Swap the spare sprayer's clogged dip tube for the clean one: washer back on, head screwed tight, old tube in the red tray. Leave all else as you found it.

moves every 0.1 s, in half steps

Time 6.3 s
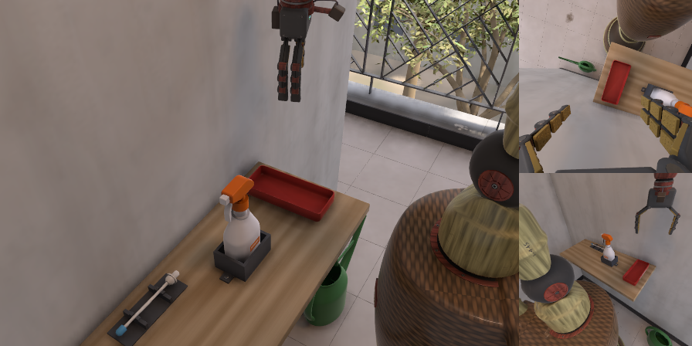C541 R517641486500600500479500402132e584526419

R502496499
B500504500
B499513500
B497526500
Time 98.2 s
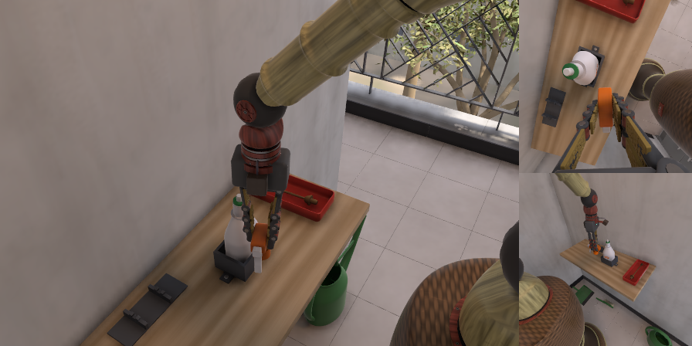C541 R498670407499600496599501485026e568531371

R489438529504464500500
R489438529504464500500
R492442526504466500500
R491444524504472500500
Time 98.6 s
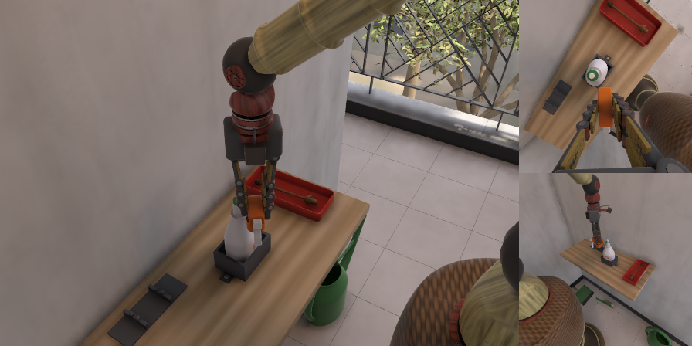C541 R495658413500600498599501511026e571529370

R492450523504480500500
R493458520503488501500
R496468514
R499482505500498500500
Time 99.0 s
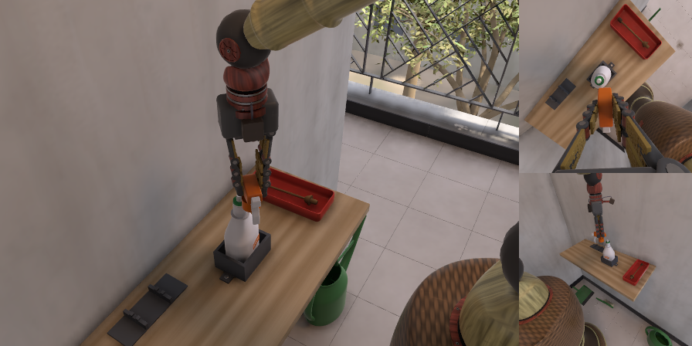C541 R494650417500600500598500521026e572528369

hold
hold
hold
hold
R494498513
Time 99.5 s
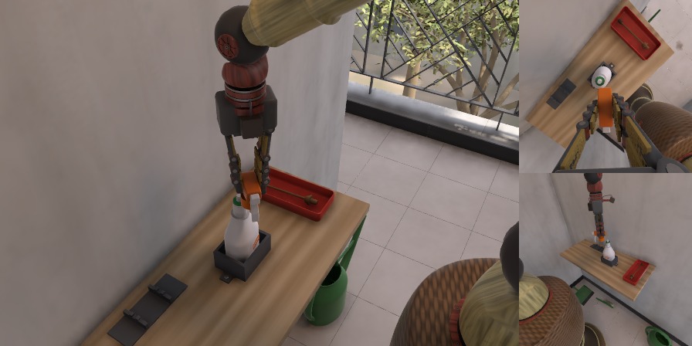C541 R493649417500600500598500521026e572528369

R485500527
R476502539
R476504542
R483510531
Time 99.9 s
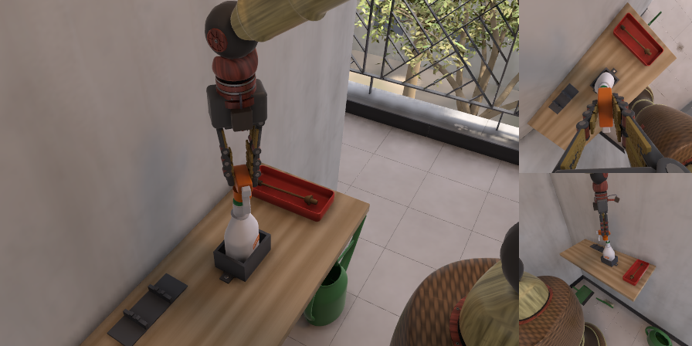C541 R489650424500600500598500521026e566530374

R495514515
R501510502
hold
hold
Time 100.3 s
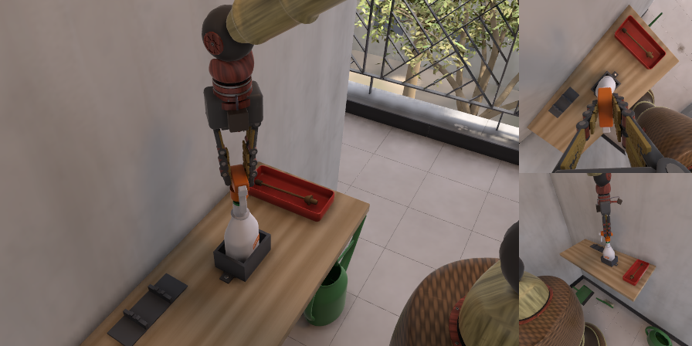C541 R488652426500600500598500521026e565531376

hold
hold
R502500499
R502504499
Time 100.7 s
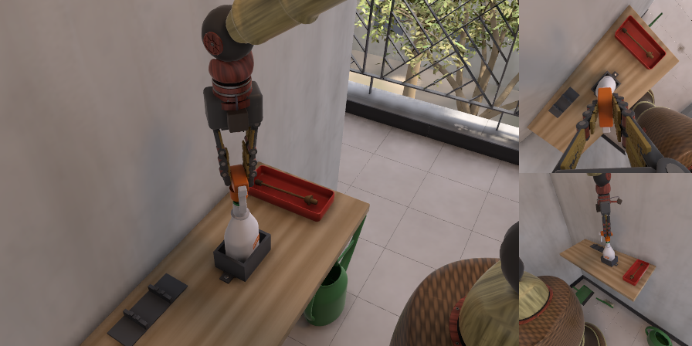C541 R488653426500600500598500521026e564531376

R502508499
R502508499
R502508499
R503508498
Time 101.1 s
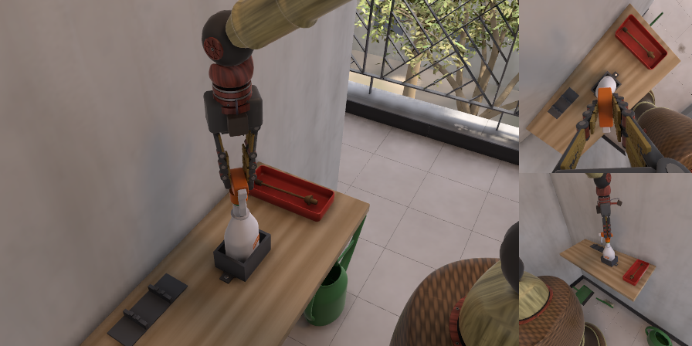C541 R487655426500600500598500521026e564531376

R503510498
R502510499
R502510499
R502510499
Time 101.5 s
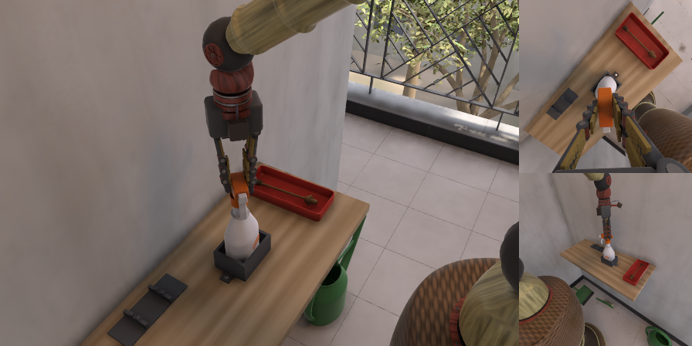C541 R488657426500600500598500521026e563532377

R502496499
hold
hold
hold
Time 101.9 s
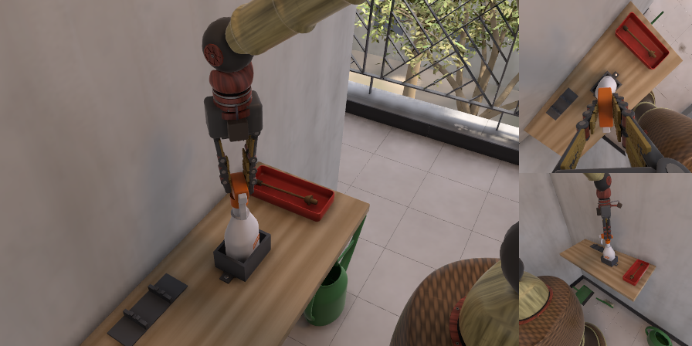C541 R487657426500600500598500521026e563532377

hold
hold
R502498499500514500500
R502498499500530500500
R502498499500548500500
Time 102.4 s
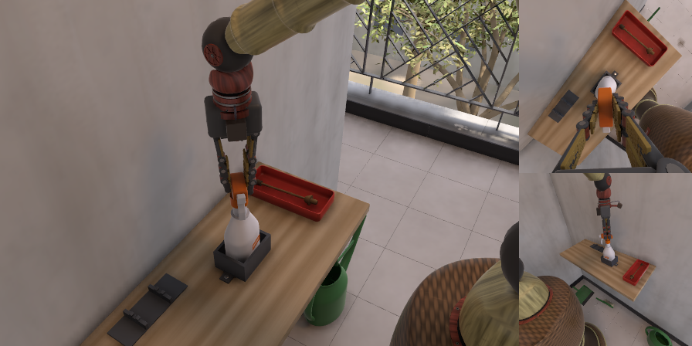C541 R487657426500600500599500512026e562532377

R502498499501564502500
R502498499503588501500
R503498498502606499500
R502498499500616500500
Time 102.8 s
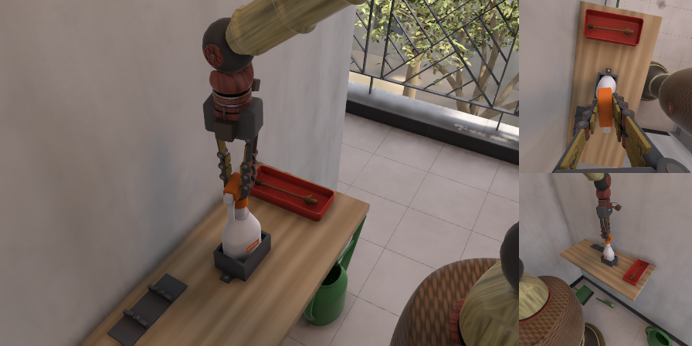C541 R487657426500600500590500456026e563532377

R502498499500618500500
R502498499500618500500
R503498498500618500500
R503498498500618500500
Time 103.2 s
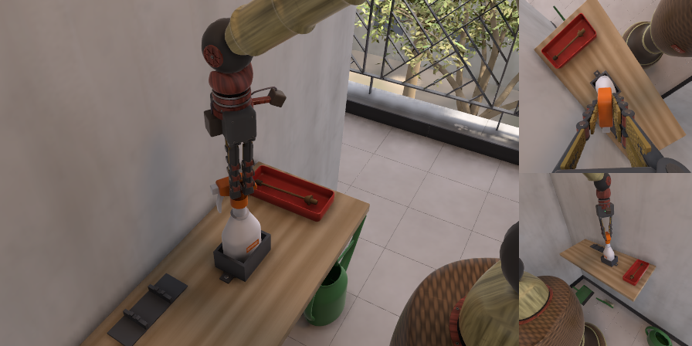C541 R487657426500600500529500404026e562532377

R503498498499618503500
R502498499498618501500
R502498499498618501500
R502498499498618501500
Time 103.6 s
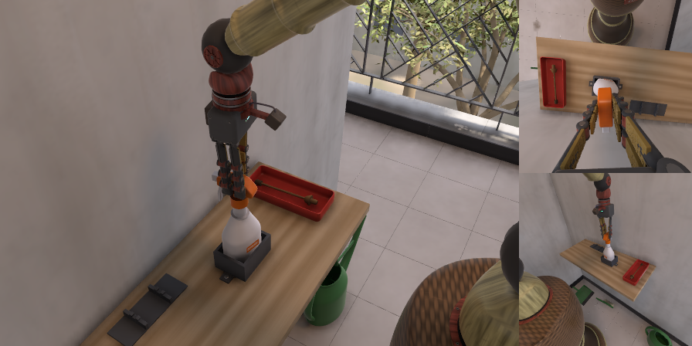C541 R488658426500600500449500414026e562532377

R502498499499618503500
R502498499499618503500
R502498499499618503500
R502498499499618503500
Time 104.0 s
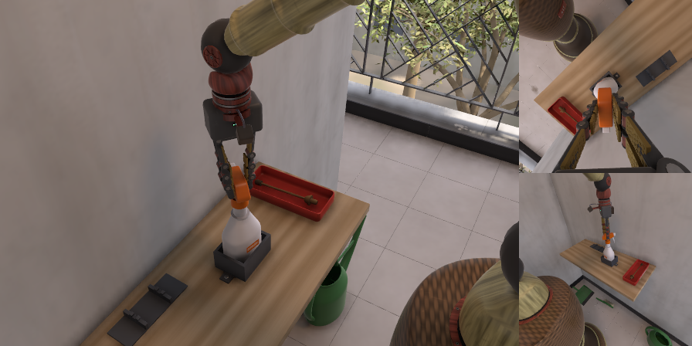C541 R488658426501600500402501479026e562532377

R502498499499618503500
R502498499501618502500
R502498499501618502500
R502498499501618502500
